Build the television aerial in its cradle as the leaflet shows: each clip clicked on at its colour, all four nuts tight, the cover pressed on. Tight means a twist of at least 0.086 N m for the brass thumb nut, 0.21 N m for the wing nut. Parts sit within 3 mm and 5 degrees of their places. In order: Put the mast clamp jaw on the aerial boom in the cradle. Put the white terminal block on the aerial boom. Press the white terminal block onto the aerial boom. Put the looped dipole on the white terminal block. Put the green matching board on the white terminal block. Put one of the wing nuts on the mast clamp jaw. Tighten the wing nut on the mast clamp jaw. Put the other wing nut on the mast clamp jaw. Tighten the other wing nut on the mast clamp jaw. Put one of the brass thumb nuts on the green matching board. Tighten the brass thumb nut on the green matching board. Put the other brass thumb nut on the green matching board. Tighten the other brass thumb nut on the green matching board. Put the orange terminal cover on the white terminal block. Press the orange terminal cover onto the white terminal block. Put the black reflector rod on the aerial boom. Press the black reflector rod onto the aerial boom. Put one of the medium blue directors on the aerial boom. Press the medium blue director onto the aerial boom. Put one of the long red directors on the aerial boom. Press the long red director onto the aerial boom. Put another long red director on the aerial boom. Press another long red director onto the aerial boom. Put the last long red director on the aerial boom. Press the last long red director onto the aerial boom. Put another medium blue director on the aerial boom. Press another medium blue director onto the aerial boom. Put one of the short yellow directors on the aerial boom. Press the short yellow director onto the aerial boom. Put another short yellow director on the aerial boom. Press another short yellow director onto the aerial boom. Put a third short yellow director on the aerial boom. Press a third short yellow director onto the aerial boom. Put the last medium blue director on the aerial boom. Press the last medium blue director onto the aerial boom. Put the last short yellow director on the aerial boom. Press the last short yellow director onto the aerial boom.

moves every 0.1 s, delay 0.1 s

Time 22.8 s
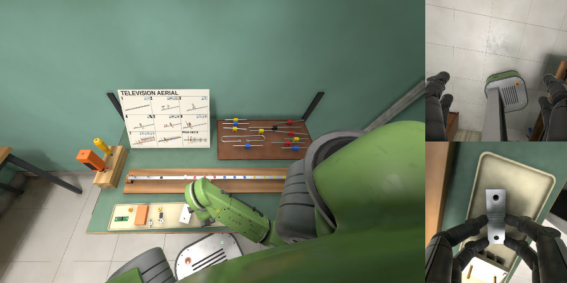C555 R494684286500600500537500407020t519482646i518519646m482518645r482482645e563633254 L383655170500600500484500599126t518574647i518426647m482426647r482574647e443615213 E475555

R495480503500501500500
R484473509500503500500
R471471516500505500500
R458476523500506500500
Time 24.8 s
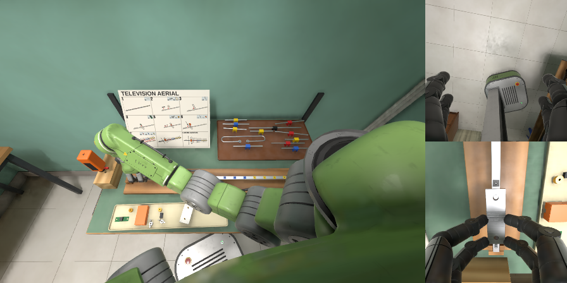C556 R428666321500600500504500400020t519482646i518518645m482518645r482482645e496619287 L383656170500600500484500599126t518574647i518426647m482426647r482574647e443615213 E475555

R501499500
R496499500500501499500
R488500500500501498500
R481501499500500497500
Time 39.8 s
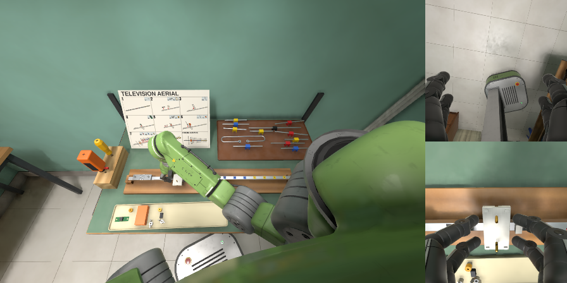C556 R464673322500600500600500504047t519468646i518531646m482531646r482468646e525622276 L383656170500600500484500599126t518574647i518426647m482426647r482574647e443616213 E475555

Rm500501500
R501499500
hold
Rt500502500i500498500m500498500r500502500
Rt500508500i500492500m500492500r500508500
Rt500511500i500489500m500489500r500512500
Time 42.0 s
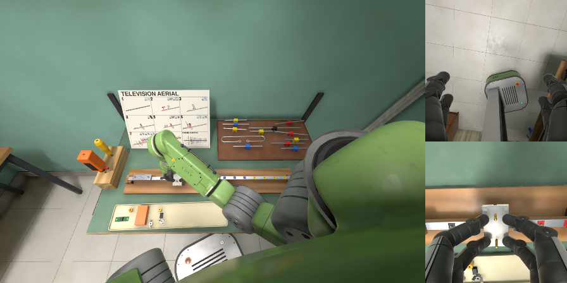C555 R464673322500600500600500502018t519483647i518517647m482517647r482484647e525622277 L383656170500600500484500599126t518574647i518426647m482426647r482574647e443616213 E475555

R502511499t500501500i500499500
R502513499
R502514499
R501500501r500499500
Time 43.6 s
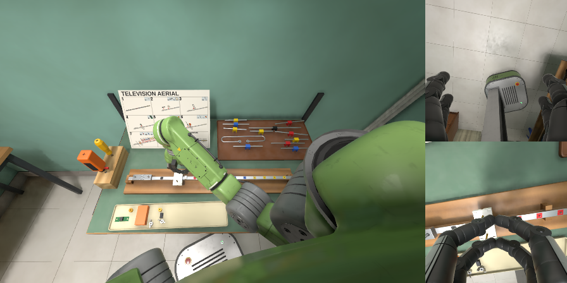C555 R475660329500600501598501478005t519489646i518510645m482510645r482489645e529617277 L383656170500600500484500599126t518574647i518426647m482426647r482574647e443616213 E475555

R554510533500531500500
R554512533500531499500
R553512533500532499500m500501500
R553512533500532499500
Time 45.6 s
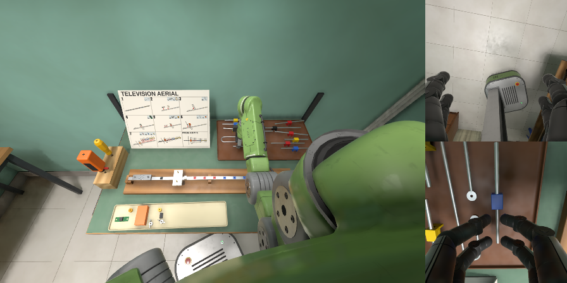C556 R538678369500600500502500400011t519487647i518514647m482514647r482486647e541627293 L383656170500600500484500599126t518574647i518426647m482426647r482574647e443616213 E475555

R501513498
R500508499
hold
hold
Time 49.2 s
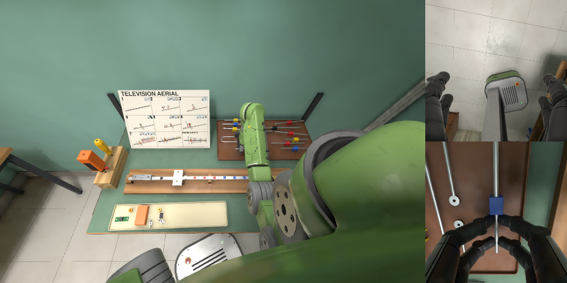C556 R540679362500600501504501400001t519493646i518509646m482509646r482492646e542629286 L383656170500600500484500599126t518574647i518426647m482426647r482574647e443616213 E475555

hold
hold
R500501499
R500503499
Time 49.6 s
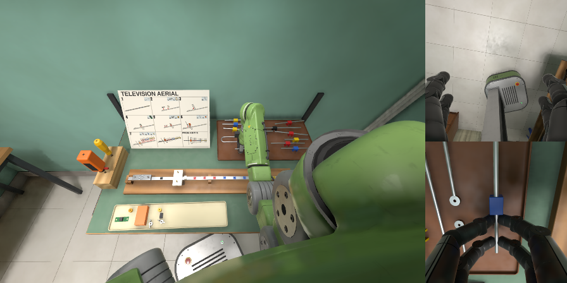C556 R540679362500600500504500400001t519493646i518509646m482509646r482492646e542629286 L383656170500600500484500599126t518574647i518426647m482426647r482574647e443616213 E475555

R500504500
R501504500
R501504499
R501504499
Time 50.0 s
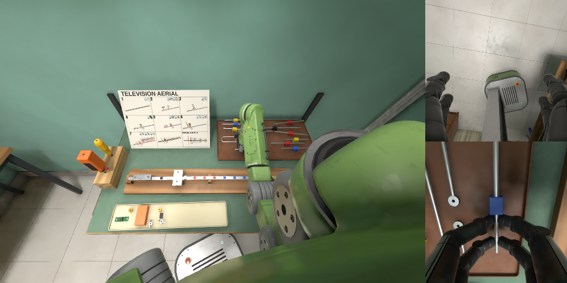C556 R540681362500600500504500400001t519493646i518509646m482509646r482492646e542630286 L383656170500600500484500599126t518574647i518426647m482426647r482574647e443616213 E475555

R500504499
R500504500
hold
hold
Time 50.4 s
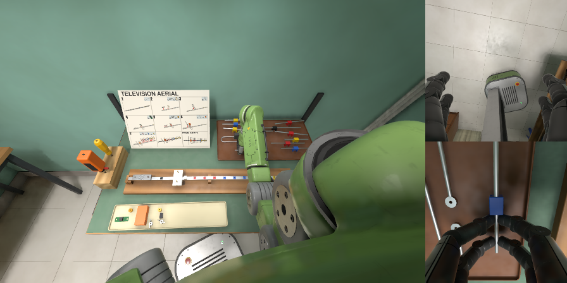C556 R540683363500600500504500400000t519493646i518509646m482509646r482492646e542630286 L383656170500600500484500599126t518574647i518426647m482426647r482574647e443616213 E475555

R501500499
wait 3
Rt500506498i500491497m500492497r500508497
Rt500501500i500499500m500499500r500501500
Rt500499500i500501500m500501500r500499500
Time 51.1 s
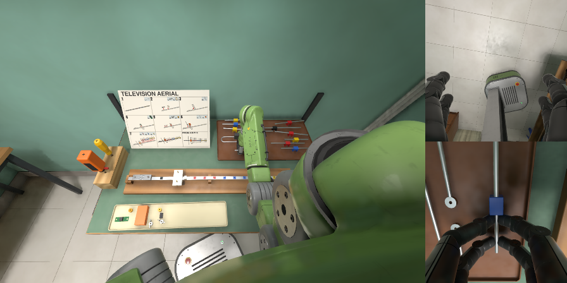C556 R540683363500600500504500400001t519492647i518509647m482509646r482491646e542630286 L383656170500600500484500599126t518574647i518426647m482426647r482574647e443616213 E475555

Rt500499500i500502500m500501500r500499500
Rt500498499i500502499m500502499r500498499
Rt500497499i500502499m500503499r500498499
Rt500494500i500505500m500505500r500495500
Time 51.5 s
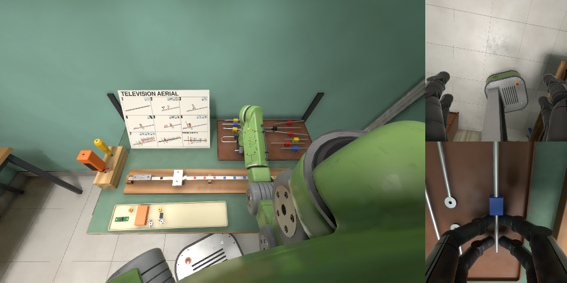C556 R540683362500600500504500400006t519490647i518512646m482511646r482489646e542630286 L383656170500600500484500599126t518574647i518426647m482426647r482574647e443616213 E475555

Ri500503500
hold
Ri500501500
hold
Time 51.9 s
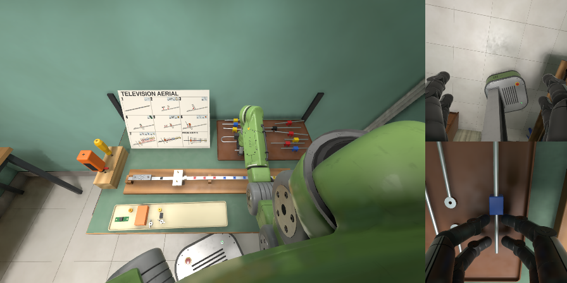C556 R540683363500600500504500400015t519485647i518515646m482515646r482485646e542630286 L383656170500600500484500599126t518574647i518426647m482426647r482574647e443616213 E475555

hold
R500489500t500498500i500502500m500502500r500498500
R501478502
R503470513t500499500m500501500
R506470526
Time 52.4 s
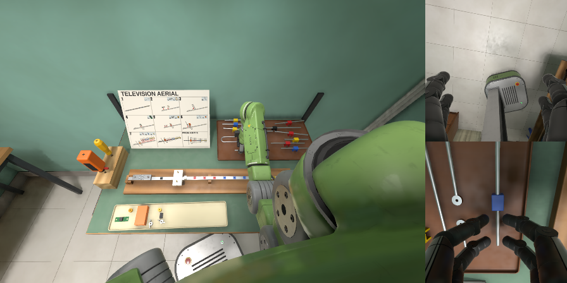C556 R540675365500600501504501400018t519483647i518517646m482517647r482483647e542627289 L383656170500600500484500599126t518574647i518426647m482426647r482574647e443616213 E475555

R509486539500499500500
R510506545
R508515536
R505514523
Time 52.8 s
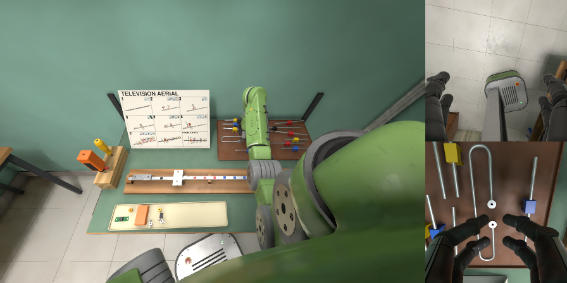C556 R543674381500600499505499400018t519483647i518517646m482517647r482483647e543622305 L383656170500600500484500599126t518574647i518426647m482426647r482574647e443616212 E475555

R503508509
hold
hold
hold
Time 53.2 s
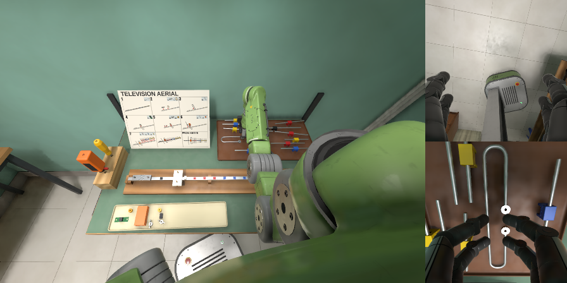C556 R544676384500600500505500400018t519483647i518517646m482517647r482483647e543623307 L383656170500600500484500599126t518574647i518426647m482426647r482574647e443616213 E475555

R499509499
R499517499
R500519499500500499500
R500516499
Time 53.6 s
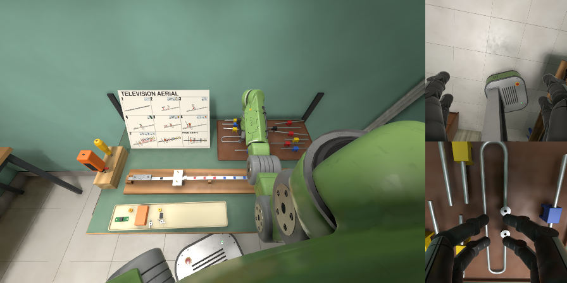C556 R544682383501600500505500400018t519483647i518517646m482517647r482483647e543625306 L383656170500600500484500599126t518574647i518426647m482426647r482574647e443616212 E475555

R500510499
hold
hold
hold
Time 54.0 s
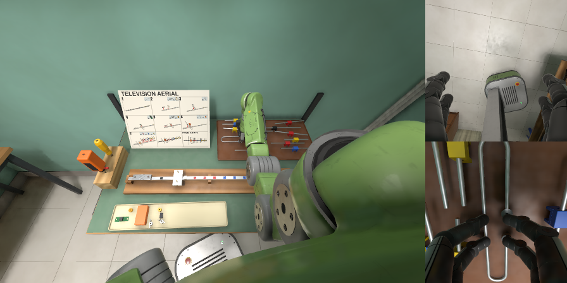C555 R544684384501600501505501400018t519483647i518517646m482516646r482483646e543625307 L383656170500600500484500599126t518574647i518426647m482426647r482574647e443616213 E475555

R503503497m500501501
R506503496
R508503494
R509502494i500500501
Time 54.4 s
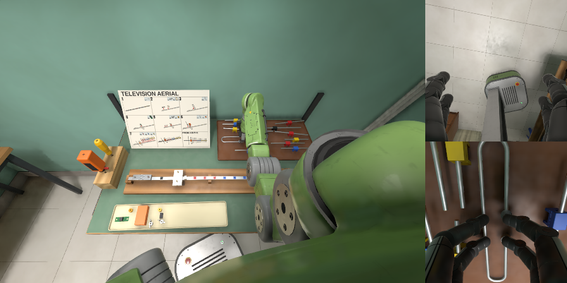C556 R545684383501600501505501400018t519483647i518517646m482515646r482483646e543626306 L383656170500600500484500599126t518574647i518426647m482426647r482574647e443616213 E475555

R507498495
R504493496t499499500m500503502
R502487498m500503501
R501484499t500500499m500501500
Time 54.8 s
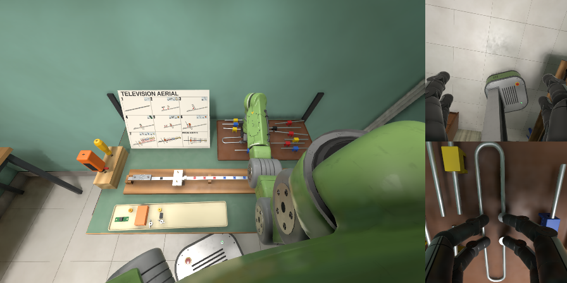C556 R547681381501600501505501400018t518483647i518517647m482518648r482483646e544625304 L383656170500600500484500599126t518574647i518426647m482426647r482574647e443616213 E475555

R500489499t501500500m500499499
hold
hold
Ri500500499
R501498500
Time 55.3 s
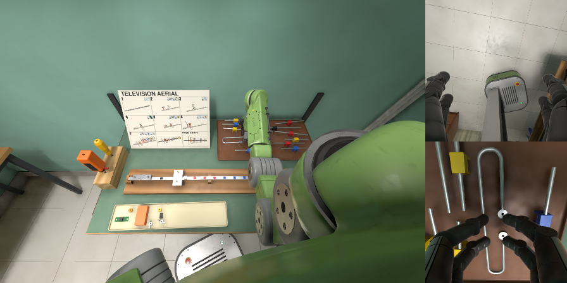C556 R547679381501600500505500400018t519483647i518517647m482517647r482483646e544624305 L383656170500600500484500599126t518574647i518426647m482426647r482574647e443616213 E475555

R501491499
R500482499
R500473499
R500467499
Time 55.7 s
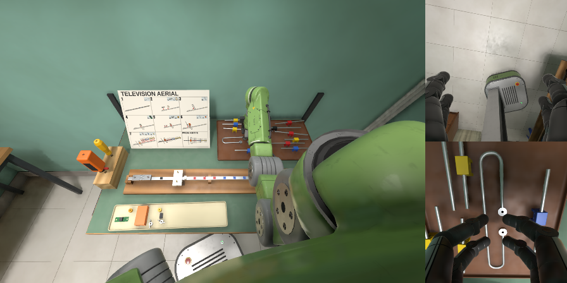C556 R547672381501600501505501400018t519483647i518517646m482517647r482483646e544622305 L383656170500600500484500599126t518574647i518426647m482426647r482574647e443616213 E475555

R501470499
R501479499
R500489499
R500496499
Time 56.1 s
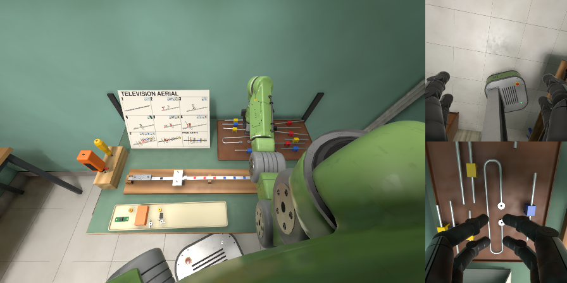C556 R547663382501600501505501400018t519483647i518517646m482517647r482483646e544618306 L383656170500600500484500599126t518574647i518426647m482426647r482574647e443616213 E475555

hold
hold
Rt500498501i500503501m500503501r500497501
Rt500484504i500516504m500516504r500484504
Rt500465505i500537505m500537505r500463505
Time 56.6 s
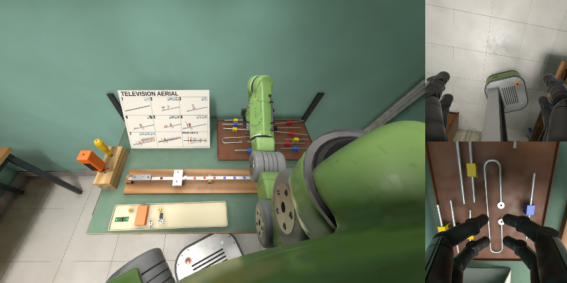C556 R547663381501600500505500400021t519481647i518518647m482518647r482482647e544617306 L383656170500600500484500599126t518574647i518426647m482426647r482574647e443616213 E475555

Rt500454501i500548501m500549500r500454501
Rt499462496i500542496m500542496r500458496
Rt499476495
Rt500488496
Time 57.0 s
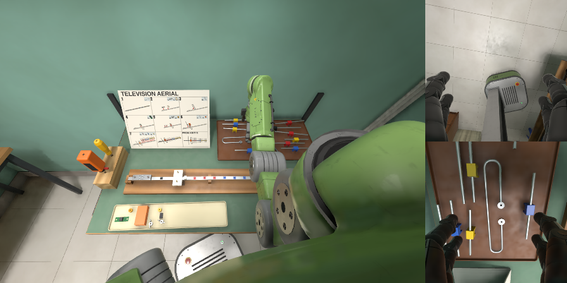C556 R547663381501600500505500400124t518430648i518570648m482571648r482430648e544617306 L383656170500600500484500599126t518574647i518426647m482426647r482574647e443616213 E475555

hold
Rm500501499
Rt500501500
R501500499t500510500i500495500m500495500r500505500
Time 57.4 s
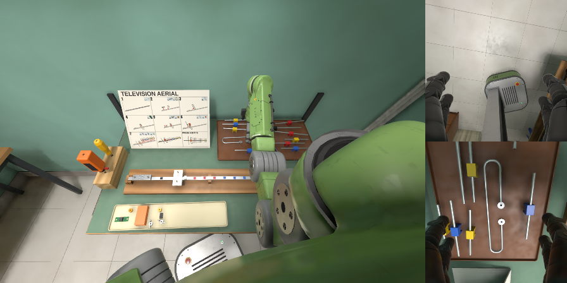C556 R547663381501600500505500400126t519425646i518574647m482573647r482426647e544617306 L383656170500600500484500599126t518574647i518426647m482426647r482574647e443616213 E475555

R501502499t500513501i500489500m500489500r500511500
R500504499t500512500i500488500m500489500r500511500
R500505500t500508499i500489499m500490499r500510499
R500507500t500506499i500489499m500490499r500510499
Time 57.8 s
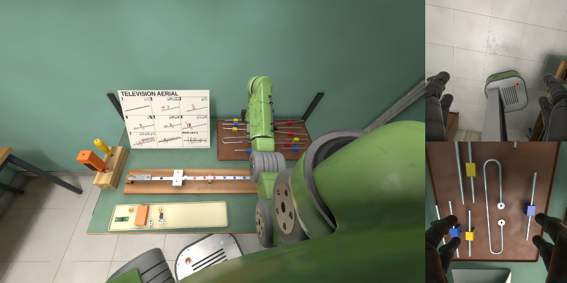C556 R547664382501600500505500400105t519440647i518561647m482561647r482439647e544618306 L383656170500600500484500599126t518574647i518426647m482426647r482574647e443616213 E475555

R500508499t500504500i500489500m500489500r500510500
R500510499500499501500t500505500i500488500m500488500r500511500
R499511499t500506500i500487496m500487497r500512498
R500512500t500508500i500488492m500488493r500511495
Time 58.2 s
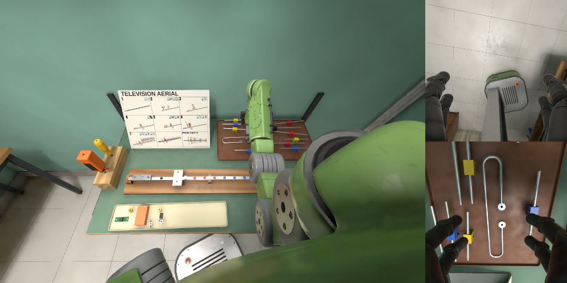C556 R546669382500600500506500400084t519446646i518546646m482547646r482452646e544620306 L383656170500600500484500599126t518574647i518426647m482426647r482574647e443616213 E475555

R500513500t500508500i500491492m500487488r500512489
R500513499t500509498i500495493m500495493r500506493
R499513499t500509494i500496493m500496493r500505493
R500511499t500509491i500497495r500503495
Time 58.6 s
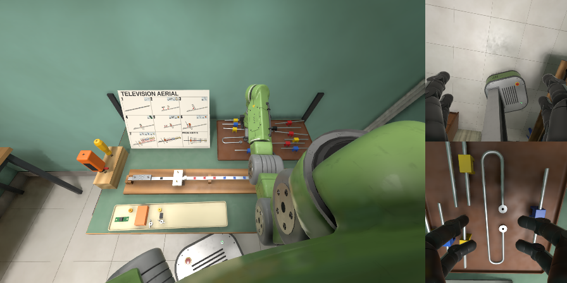C556 R546675382500600500505500400062t519458644i518535636m482536636r482463637e544623306 L383656170500600500484500599126t518574647i518426647m482426647r482574647e443616213 E475555

R500510499500499500500
R500508500t500504494
R500507499t500503496
R500505499t500502501i500496499m500495499r500504499
